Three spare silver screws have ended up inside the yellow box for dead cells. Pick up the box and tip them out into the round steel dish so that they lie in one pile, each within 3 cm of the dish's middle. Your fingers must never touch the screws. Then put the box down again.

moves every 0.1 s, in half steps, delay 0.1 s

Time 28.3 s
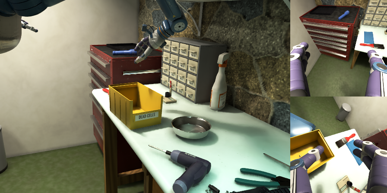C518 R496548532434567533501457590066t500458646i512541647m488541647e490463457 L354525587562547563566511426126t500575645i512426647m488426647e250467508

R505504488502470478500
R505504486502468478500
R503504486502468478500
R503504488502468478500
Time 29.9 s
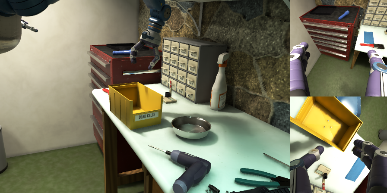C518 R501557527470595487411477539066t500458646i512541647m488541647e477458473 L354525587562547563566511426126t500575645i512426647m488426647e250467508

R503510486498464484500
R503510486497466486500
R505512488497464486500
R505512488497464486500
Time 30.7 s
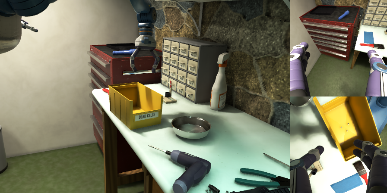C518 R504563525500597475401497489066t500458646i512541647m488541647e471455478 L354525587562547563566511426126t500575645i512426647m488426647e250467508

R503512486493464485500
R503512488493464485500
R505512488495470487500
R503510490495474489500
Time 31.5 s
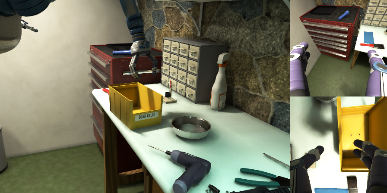C518 R505567523522594473412507452066t500458646i512541647m488541647e465454482 L354525587562547563566511426126t500575645i512426647m488426647e250467508

R501498494500500498500
hold
hold
R501496494
hold
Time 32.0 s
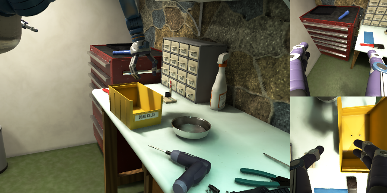C518 R506568523523594473413508452066t500458646i512541647m488541647e465454482 L354524587562547563566511426126t500575645i512426647m488426647e250467508

R501496492
R501494490
hold
hold
hold
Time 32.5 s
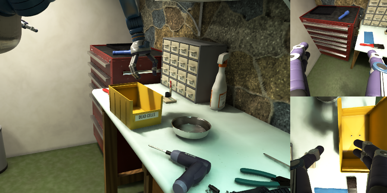C518 R506567522523594473413508452066t500458646i512541647m488541647e465453482 L354524587562547563566511426126t500575645i512426647m488426647e250467508

R503516488
R506536482
R510558477500498500500
R517568473
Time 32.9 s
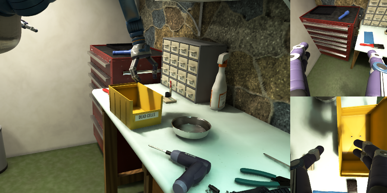C518 R506572521523594473413508452066t500458646i512541647m488541647e466456482 L354524587562547563566511426126t500575645i512426647m488426647e250467508

R523574472
R526568476
R532558483
R533546489
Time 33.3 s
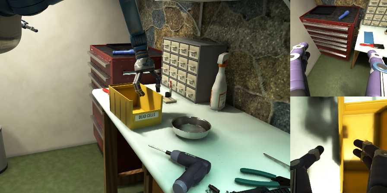C518 R511587517523594473413507451066t500458646i512541647m488541647e471466484 L354524587562547563566511426126t500575645i512426647m488426647e250467508

R529536491
R525530490
R517522490
R509516491
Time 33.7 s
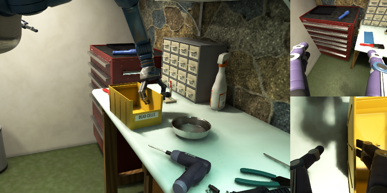C518 R517595517523594473413507451066t500458646i512541647m488541647e473475485 L354524587562547563566511426126t500575645i512426647m488426647e250467508

R503508490
R501500492
hold
hold
hold
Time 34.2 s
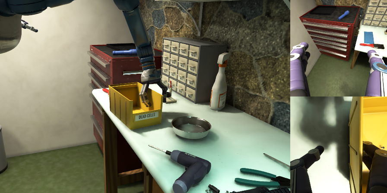C518 R518597517523594474413507451066t500458646i512541647m488541647e474478485 L354524587562547563566511426126t500575645i512426647m488426647e250467508

hold
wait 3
Rt500519500i500489500m500489500
Rt500520500
Rt500529492i500498500m500499500
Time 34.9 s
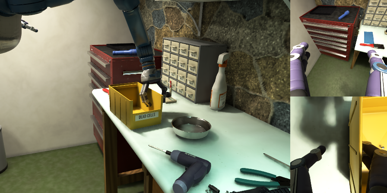C518 R518597517523594474413507451052t500467646i512536647m488537647e474478485 L354524587562547563566511426126t500575645i512426647m488426647e250467508

Rt500530486i500495500m500493500
Rt500528484
Rt500523484i500496500m500495500
Rt500519486i500498500m500495499
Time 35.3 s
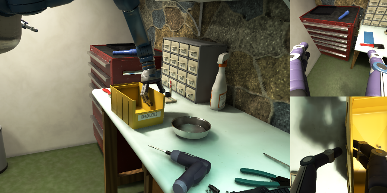C518 R518597517523594474413508451011t500503631i512530647m488530647e474478485 L354524587562547563566511426126t500575645i512426647m488426647e250467508

Rt500516488
Rt500514490m500495499
R499496492t500514486i500498499m500493498
Rt500515476i500494499m500490498
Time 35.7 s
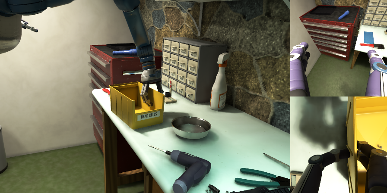C518 R518597517523594474413507451000t500515626i512533647m488533647e474478485 L354525587562547563566511426126t500575645i512426647m488426647e250467508

Rt500516481i500490499m500485498
Ri500484498m500482497
R501494494i500482498m500481497
R501488494500502496500
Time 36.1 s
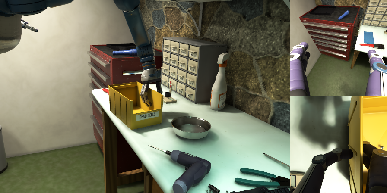C518 R518597517522594473413506451000t500519623i512536647m488537647e474478485 L354524587562547563566511426126t500575645i512426647m488426647e250467508

R499474494
R503458490500502496500
R522442476503514494500
R540432460505526494500
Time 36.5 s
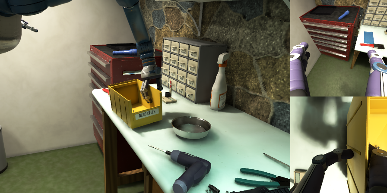C518 R519590516523593473412508454000t500520624i512537648m488535647e475473483 L354525587562547563566511426126t500575645i512426647m488426647e250467508

R555434447507534495500 L472490481
R562446440506538497500
R562458434507540495500
R560464433507540495500
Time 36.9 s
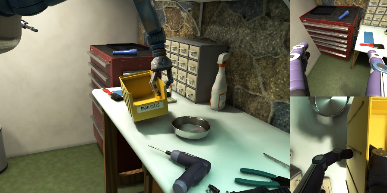C518 R531580506519594473403513478000t500519624i512536648m488534647e483467471 L354524587562547563566511426126t500575645i512426647m488426647e250467508

R558462433507540493500
R554462435507538491500
R552460433509538489500
R551460430511538489500
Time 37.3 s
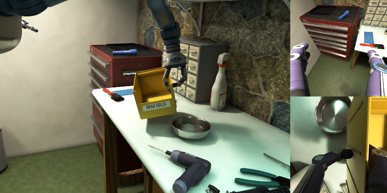C518 R541575496518595474402519502000t500519624i512536648m488535647e489466461 L354524587562547563566511426126t500575645i512426647m488426647e250467508

R549458432511536487500
R547458432509534485500
R544456434510534481500
R542456436510532479500
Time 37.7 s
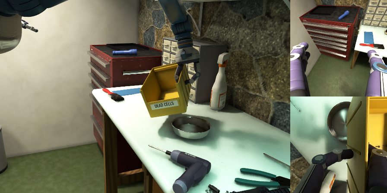C518 R552568485522595477408528527000t500520624i512536648m488535647e494464445 L354524587562547563566511426126t500575645i512426647m488426647e250467508

R538454437510532479500
R536452437508530477500
R534452439506528474500
R532454441505528472500
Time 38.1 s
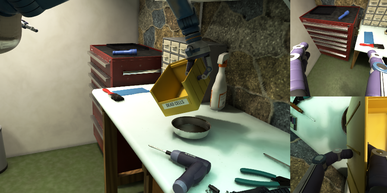C518 R562560475533592478422539548000t500519624i512535648m488535647e497465429 L354524587562547563566511426126t500575645i512426647m488426647e250467508

R527454444503526470500
R525454446501524470500
R523456448499522468500
R523458450497522466500
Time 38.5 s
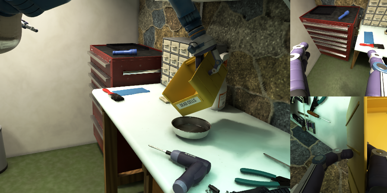C518 R569552468548584473442553561000t500519624i512535648m488535647e498469418 L354524587562547563566511426126t500575645i512426647m488426647e250467508

R518464456497520466500
R518468459495518467500
R516472461493518467500
R515476463491516465500
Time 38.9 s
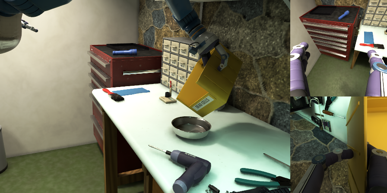C518 R575546462562569463465567566000t500520624i512535648m488536647e498471416 L354524587562547563566511426126t500575645i512426647m488426647e250467508

R513484469491514463500
R515488471491514463500
R515494473491512463500
R512498477491512465500
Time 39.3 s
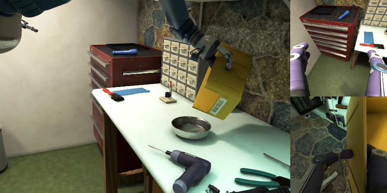C518 R580544458575546451493578563000t500519624i512535648m488535647e498469427 L354524587562547563566511426126t500575645i512426647m488426647e250467508

R510500479493508467500
R508498483496506474500
R504498482498504480500
R502496482499504486500
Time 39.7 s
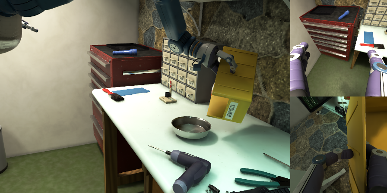C518 R582546457579530447510580560000t500520624i512535648m488536647e498471436 L354524587562547563566511426126t500575645i512426647m488426647e250467508

R499494484499502492500
R497490488
R495490489502500498500
hold
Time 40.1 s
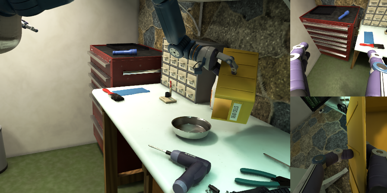C518 R583546456580525446514580559000t500519624i512536648m488536647e498472440 L354524587562547563566511426126t500575645i512426647m488426647e250467508

hold
hold
R497490488
R497488486
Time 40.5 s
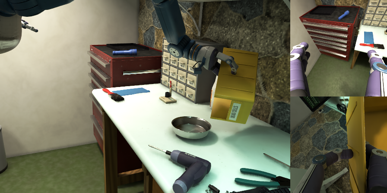C518 R583546456580526446514579559000t500519624i512535648m488536647e498472439 L354524587562547563566511426126t500575645i512426647m488426647e250467508

hold
hold
hold
R481496490499502494500
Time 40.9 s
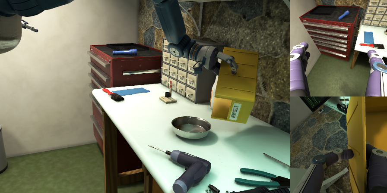C518 R583546456580526446514579559000t500520624i512536648m488536647e498472439 L354524587562547563566511426126t500575645i512426647m488426647e250467508

R467500493497502488500
R456510496497500486500
R454514494497498486500
R458514494497500488500
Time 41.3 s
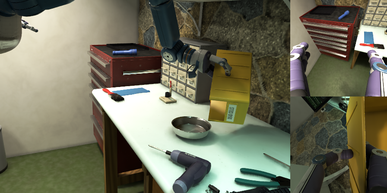C518 R576549457582518446520579558000t500519624i512535648m488536647e498473443 L354524587562547563566511426126t500575645i512426647m488426647e250467508

R462510494495500487500
R474504496497500490500
R484496495499500492500
R491490493
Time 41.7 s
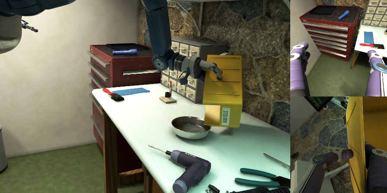C518 R570551458584511446525579556000t500520624i512536648m488537647e497475448 L354524587562547563566511426126t500575645i512426647m488426647e250467508

R491490491500502496500
R491492491499502494500
R491492493
R492492495499500494500
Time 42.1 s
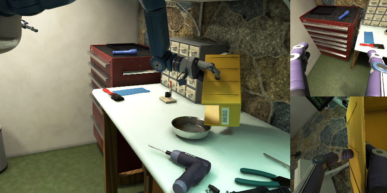C518 R569551458584509446527579555000t500520623i512536648m488537647e496475450 L354524587562547563566511426126t500575645i512426647m488426647e250467508

R492490495501500494500
R491492493501500494500
R491492493501500494500
R491492493499502494500
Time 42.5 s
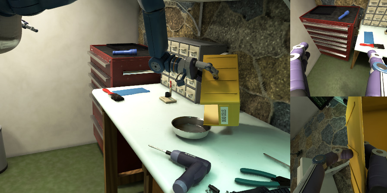C518 R568551459584506446529578555000t500519624i512535648m488537647e496476451 L354524587562547563566511426126t500575645i512426647m488426647e250467508

R493492493499502494500
R490492495
R490492495501500494500
R491492493501500494500
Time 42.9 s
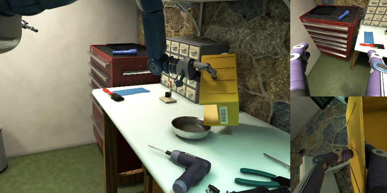C518 R566551459584503446532578554000t500520624i512536648m488537647e495476454 L354524587562547563566511426126t500575645i512426647m488426647e250467508

R491492493499500494500
R491492493
R492492495499502494500
R492494495
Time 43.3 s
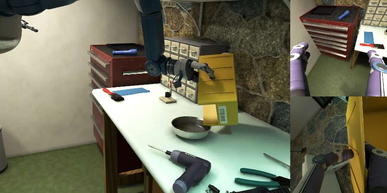C518 R565551460584501446533578553000t500520623i512536648m488537647e495477455 L354524587562547563566511426126t500575645i512426647m488426647e250467508

R492494495501500494500
R491494493501500494500
R491492493499500494500
R490492495499500494500
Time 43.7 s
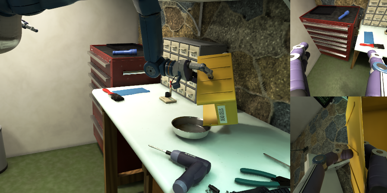C518 R563551460584498446536577552000t500519624i512535648m488537647e494478458 L354524587562547563566511426126t500575645i512426647m488426647e250467508

R490494495499500494500
R490494495501502494500
R490494495501502494500
R488494497501500494500
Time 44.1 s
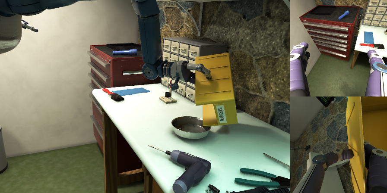C518 R561551461584494446539577552000t500520624i512536648m488537647e493479460 L354524587562547563566511426126t500575645i512426647m488426647e250467508

R486496497499500494500
R486496497499500494500
R488496497
R488496497501500494500
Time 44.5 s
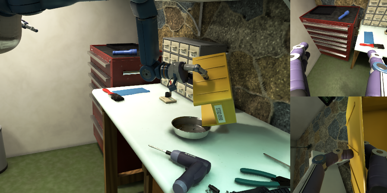C518 R559551461584491446540576551000t500520624i512536648m488537647e492480462 L354524587562547563566511426126t500575645i512426647m488426647e250467508

R486496497
R486496497499502494500
R486496497499502494500
R488496497499500492500
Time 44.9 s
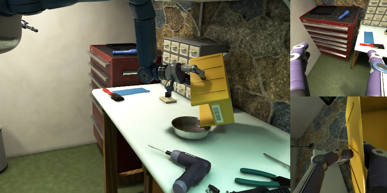C518 R557552462583489446542576550000t500519624i512535648m488537647e491482465 L354524587562547563566511426126t500575645i512426647m488426647e250467508

R488496497
R488496497501500494500
R488496497501500494500
R490496497501502494500
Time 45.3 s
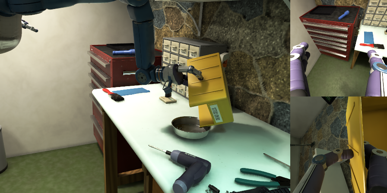C518 R555553463583486447545574550000t500520624i512536648m488537647e490483467 L354524587562547563566511426126t500575645i512426647m488426647e250467508

R492496497499502494500
R492496497499500494500
R490496495501500494500
R490496495501500494500
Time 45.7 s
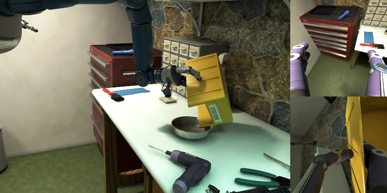C518 R553553464583483447547574549000t500519624i512535648m488537647e488485470 L354524587562547563566511426126t500575645i512426647m488426647e250467508

R490496495501500494500
R492496495499500494500
R492496497499500494500
R492496497499500494500
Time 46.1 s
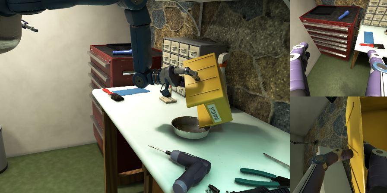C518 R551553464582480447549573548000t500519624i512536648m488537647e488486471 L354524587562547563566511426126t500575645i512426647m488426647e250467508

R492496497501500494500
R494496495
hold
hold
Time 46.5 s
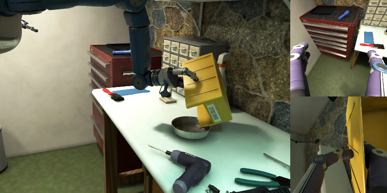C518 R550554464582478447550572548000t500520623i512536648m488537647e487488473 L354524587562547563566511426126t500575645i512426647m488426647e250467508

hold
hold
R515478487503502506500
R534464481507502515500
R555458473510502525500
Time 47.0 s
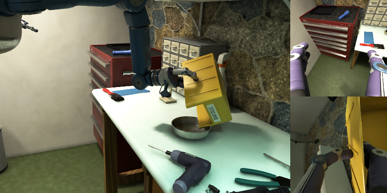C518 R552552464582481447548573548000t500519624i512535648m488537647e489483468 L354525587562547563566511426126t500575645i512426647m488426647e250467508

R567464466513500531500
R572470465513500535500
R572476465513500535500
R572482465513500537500
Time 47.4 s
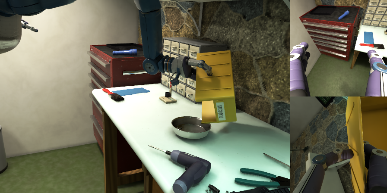C518 R564548460584502446533578553000t500520624i512536648m488537647e495475453 L354524587562547563566511426126t500575645i512426647m488426647e250467508

R567488466513500537500
R559492469513500537500
R545492474513498537500
R515486485511496535500
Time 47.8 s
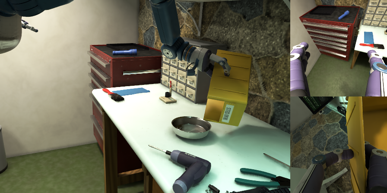C518 R578548455579529447511579560000t500520623i512536648m488537647e498471435 L354524587562547563566511426126t500575645i512426647m488426647e250467508

R488478495511492537500
R474476502511490537500
R472478501511488537500
R472484501509486535500
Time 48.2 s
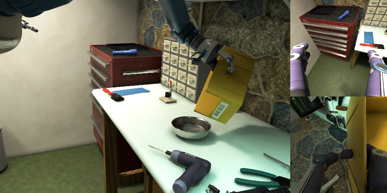C518 R579547456571553453487575565000t500519624i512535648m488536647e499471422 L354524587562547563566511426126t500575645i512426647m488426647e250467508

R472492503509484535500
R471500507509482535500
R469508509509480533500
R465516511507480533500
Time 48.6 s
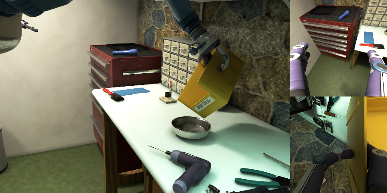C518 R574547461560572464462564566000t500520624i512536648m488536647e498472414 L354524587562547563566511426126t500575645i512426647m488426647e250467508

R462522515505478535500
R462526519503476534500
R460528524501476532500
R457530526497476532500
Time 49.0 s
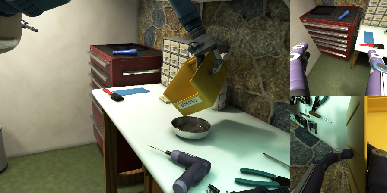C518 R568553468546585475438551560000t500519624i512535648m488535647e498470417 L354524587562547563566511426126t500575645i512426647m488426647e250467508

R455530528495474532500
R451532532495472530500
R449530533493472528500
R448530535492472525500
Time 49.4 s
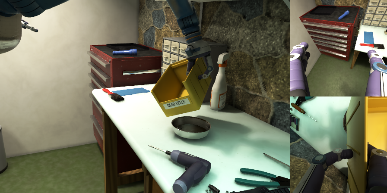C518 R560561477532592478419538545000t500519624i512535648m488535647e497465430 L354524587562547563566511426126t500575645i512426647m488426647e250467508

R446530539490470523500
R444530541488468521500
R444528541488466519500
R442526543490466517500
